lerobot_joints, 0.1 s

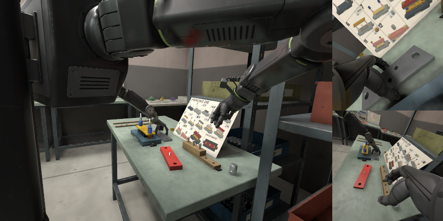R joints 103 82 -119 116 113 -39 -10, 423 -258 230, -21 31 -93, 82 57 0, 40, tips 12 13 105, 20 65 106, 5 66 106, -8 34 55, -17 33 50. L joints 69 24 -113 43 106 -18 -8, 661 212 12, 0 0 -100, -93 37 0, 68, tips 12 1 105, 20 -80 106, 5 -79 105, -9 -34 55, -18 -33 50. Torso joints 830. Base. Camera -130 -477 372, 76 63 -18, 64 -77 4
{"right_j1.pos": 102.7, "right_j2.pos": 82.4, "right_j3.pos": -119.0, "right_j4.pos": 116.4, "right_j5.pos": 112.8, "right_j6.pos": -39.0, "right_j7.pos": -10.0, "right_grip.pos": 49, "right_thumb_x.pos": 12.2, "right_thumb_y.pos": 13.0, "right_thumb_z.pos": 104.7, "right_index_x.pos": 20.3, "right_index_y.pos": 65.4, "right_index_z.pos": 105.6, "right_middle_x.pos": 5.5, "right_middle_y.pos": 65.6, "right_middle_z.pos": 105.6, "right_ring_x.pos": -8.0, "right_ring_y.pos": 34.2, "right_ring_z.pos": 55.2, "right_little_x.pos": -17.5, "right_little_y.pos": 32.8, "right_little_z.pos": 49.9, "left_j1.pos": 68.8, "left_j2.pos": 24.3, "left_j3.pos": -112.6, "left_j4.pos": 42.6, "left_j5.pos": 105.8, "left_j6.pos": -17.7, "left_j7.pos": -7.7, "left_grip.pos": 84, "left_thumb_x.pos": 12.2, "left_thumb_y.pos": 0.9, "left_thumb_z.pos": 104.6, "left_index_x.pos": 20.3, "left_index_y.pos": -79.8, "left_index_z.pos": 105.6, "left_middle_x.pos": 5.0, "left_middle_y.pos": -79.2, "left_middle_z.pos": 105.2, "left_ring_x.pos": -8.6, "left_ring_y.pos": -33.8, "left_ring_z.pos": 55.3, "left_little_x.pos": -18.4, "left_little_y.pos": -32.7, "left_little_z.pos": 50.0, "t1.pos": 830.4, "forward.pos": 0.0, "left.pos": 0.0, "turn_left.pos": 0.0}

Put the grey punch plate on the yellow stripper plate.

{"right_j1.pos": 102.6, "right_j2.pos": 82.3, "right_j3.pos": -119.0, "right_j4.pos": 116.4, "right_j5.pos": 112.8, "right_j6.pos": -39.0, "right_j7.pos": -10.0, "right_grip.pos": 50, "right_thumb_x.pos": 12.6, "right_thumb_y.pos": 12.3, "right_thumb_z.pos": 104.7, "right_index_x.pos": 20.3, "right_index_y.pos": 65.4, "right_index_z.pos": 105.6, "right_middle_x.pos": 5.4, "right_middle_y.pos": 65.6, "right_middle_z.pos": 105.5, "right_ring_x.pos": -8.0, "right_ring_y.pos": 34.2, "right_ring_z.pos": 55.2, "right_little_x.pos": -17.3, "right_little_y.pos": 32.9, "right_little_z.pos": 50.0, "left_j1.pos": 68.6, "left_j2.pos": 24.2, "left_j3.pos": -112.4, "left_j4.pos": 42.2, "left_j5.pos": 105.9, "left_j6.pos": -17.7, "left_j7.pos": -8.1, "left_grip.pos": 81, "left_thumb_x.pos": 12.2, "left_thumb_y.pos": -1.1, "left_thumb_z.pos": 104.6, "left_index_x.pos": 20.3, "left_index_y.pos": -77.8, "left_index_z.pos": 105.6, "left_middle_x.pos": 5.1, "left_middle_y.pos": -76.2, "left_middle_z.pos": 105.1, "left_ring_x.pos": -8.6, "left_ring_y.pos": -33.7, "left_ring_z.pos": 55.4, "left_little_x.pos": -18.2, "left_little_y.pos": -32.7, "left_little_z.pos": 50.0, "t1.pos": 830.4, "forward.pos": 0.0, "left.pos": -0.1, "turn_left.pos": 0.0}
